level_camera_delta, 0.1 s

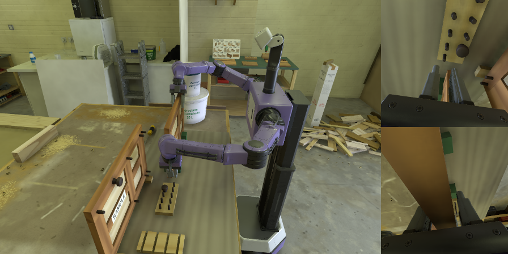R -74 571 1207, -4 92 -39, 99 0 -10, 46. L -84 727 797, 2 97 26, -100 0 9, 22. Base. Camera 866, 0 51 86, 100 0 0

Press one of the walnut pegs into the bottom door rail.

R499507501 L500500500 B500500500
